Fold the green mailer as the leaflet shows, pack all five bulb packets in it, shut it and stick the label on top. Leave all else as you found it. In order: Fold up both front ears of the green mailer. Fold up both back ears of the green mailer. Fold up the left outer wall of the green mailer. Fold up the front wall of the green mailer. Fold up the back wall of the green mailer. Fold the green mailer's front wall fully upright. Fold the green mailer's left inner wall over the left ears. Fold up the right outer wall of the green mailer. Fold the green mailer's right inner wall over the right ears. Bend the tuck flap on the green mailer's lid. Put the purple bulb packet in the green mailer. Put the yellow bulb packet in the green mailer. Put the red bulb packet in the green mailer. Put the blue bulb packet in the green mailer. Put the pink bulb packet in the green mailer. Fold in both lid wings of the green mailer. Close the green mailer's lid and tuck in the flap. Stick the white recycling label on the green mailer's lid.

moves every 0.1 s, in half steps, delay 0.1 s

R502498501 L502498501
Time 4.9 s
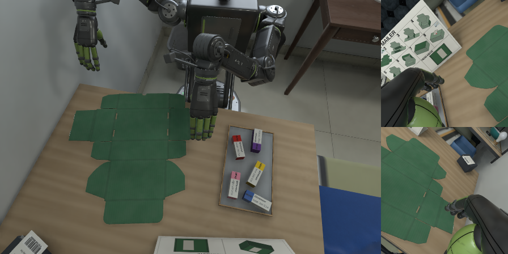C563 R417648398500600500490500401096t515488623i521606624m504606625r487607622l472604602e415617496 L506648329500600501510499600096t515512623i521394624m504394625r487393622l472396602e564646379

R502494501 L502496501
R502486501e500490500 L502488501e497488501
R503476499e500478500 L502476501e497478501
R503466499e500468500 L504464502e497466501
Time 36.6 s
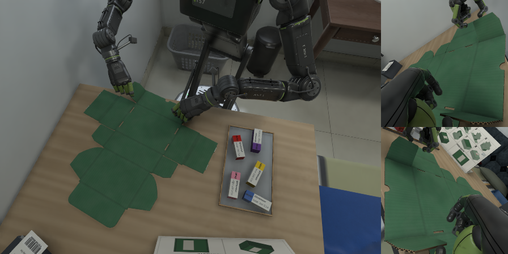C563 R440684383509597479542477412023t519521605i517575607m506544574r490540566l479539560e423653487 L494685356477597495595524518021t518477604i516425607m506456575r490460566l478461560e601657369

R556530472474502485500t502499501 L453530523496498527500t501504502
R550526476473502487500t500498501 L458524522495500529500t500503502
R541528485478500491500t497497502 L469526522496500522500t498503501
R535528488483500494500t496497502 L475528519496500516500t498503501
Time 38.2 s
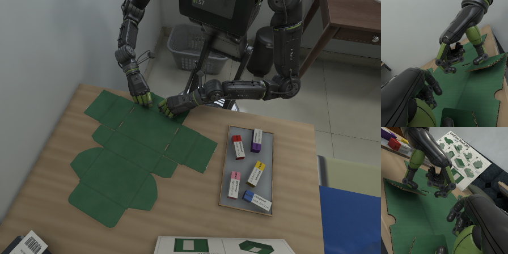C563 R455691375517592465539461416026t516518606i517575607m506544574r490540566l479539560e431660485 L480691362462592493591538518025t517481606i516425607m506456575r490460566l478461560e595665376

R458424504520500510500 L529426468504500478500
R446442491520500510500 L526444448504500479500t499500500
R429468476514500507500 L522468424503502486500
R418488462510500503500 L519488409502502492500
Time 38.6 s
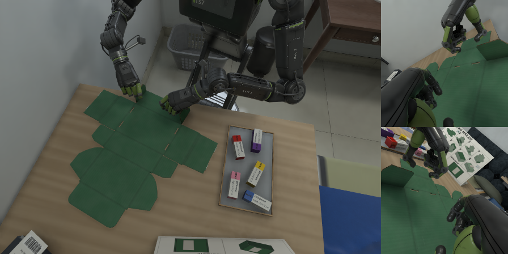C563 R444676375510597478542476412027t517518606i517575607m506544574r490540566l479539560e422654476 L486677354477597495595523519025t517481606i516425607m506456575r490460566l478461560e593656364

R413500455505500503500 L518498402501500494500
R411500454505500503500 L515500402501498494500
R414506453505502503500 L513506402500498496500
R417512452503504504500 L508512403499496497500
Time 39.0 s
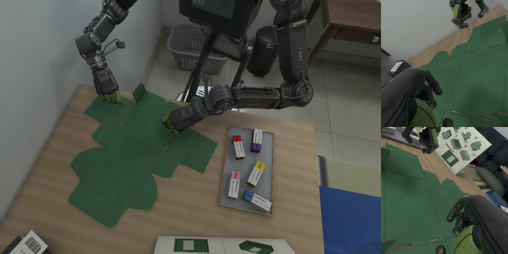C563 R427677367509598483542481411027t517518606i517575607m506544574r490540566l479539560e419651467 L490677335482598497596519519025t516481606i516425607m506456575r490460566l478461560e593650358

R420520449501508503500 L505520404501492498500
R424524447499510502500 L502524405500490500500
R425530445499512502500 L500528406500488500500
R430530447499512502500 L500528415498488499500
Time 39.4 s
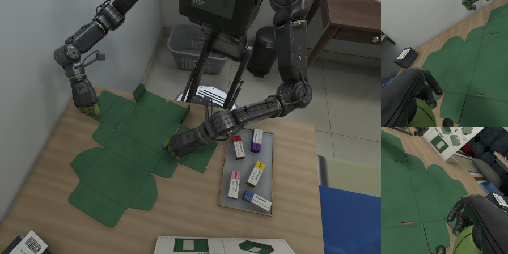C563 R408682354508598484537482409027t517518606i517575607m506544574r490540566l479539560e419647450 L491682312483599497595517525025t516481606i516425607m506456575r490460566l478461560e586647354

R458518468 L502518447497492501500
L502506483
hold
R503498504501502503500 L502496505
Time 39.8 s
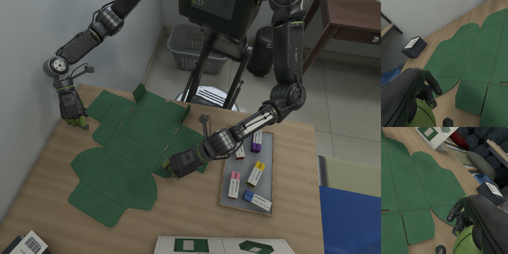C563 R400685348507598484533482407027t517518606i516575607m506544574r490540566l479539560e420646444 L491686302483599495594517529025t516481606i516425607m506456575r490460566l478461560e583646353

hold
hold
hold
hold
